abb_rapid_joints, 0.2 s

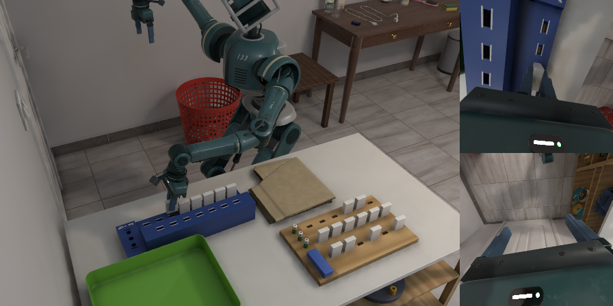R joints -15 136 41 95 -44 101 -148, 381 -293 417, 0 0 -100, 0 100 0, 110. L joints 74 38 -65 52 -109 80 2, 642 366 84, 22 -3 -97, -14 -99 0, 15. Torso joints 342. Base. Camera 1084 1366 1141, -45 -65 -61, -82 57 0
T_ROB_R: MoveAbsJ [-15.5,135.5,41.0,94.6,-44.2,100.7,-147.8], vmax, fine, tool0;
T_ROB_R: g_MoveTo 110.0;
T_ROB_L: MoveAbsJ [74.0,38.2,-65.2,51.5,-109.4,80.4,2.1], vmax, fine, tool0;
T_ROB_L: g_MoveTo 15.0;
Set_torso [342.2];
Set_base [0.0,0.0,0.0];

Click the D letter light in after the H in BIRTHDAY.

T_ROB_L: MoveAbsJ [73.0,38.2,-65.5,51.8,-109.8,79.1,2.4], vmax, fine, tool0;
T_ROB_L: g_MoveTo 0.0;
Set_base [0.1,0.0,0.0];
